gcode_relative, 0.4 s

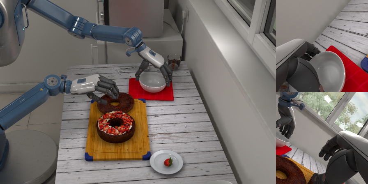R 595 -271 134, 70 -4 -71, 71 -3 70, 56, tips 21 28 177, 30 105 178, 6 105 178, -18 106 173, -39 109 155. L 843 -47 66, -1 0 -100, -94 34 1, 136, tips 22 20 171, 30 -155 173, 6 -152 175, -18 -150 173, -39 -142 149. Camera 567 -1673 1145, 10 81 -57, 99 -11 1

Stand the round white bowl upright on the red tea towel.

T1 G91 G1 X-38.0 Y28.7 Z-11.9 A-0.2 B-3.8 C-0.2 S55.9
T2 G91 G1 X-0.1 Y0.5 Z0.0
T2 M100 (thumb) 0.5 5.6 -1.0
T2 M100 (index) 0.9 -6.9 -2.8
T2 M100 (middle) -0.6 -4.2 -0.5
T2 M100 (ring) 0.0 -1.6 -1.0
T2 M100 (little) 1.2 4.4 2.3
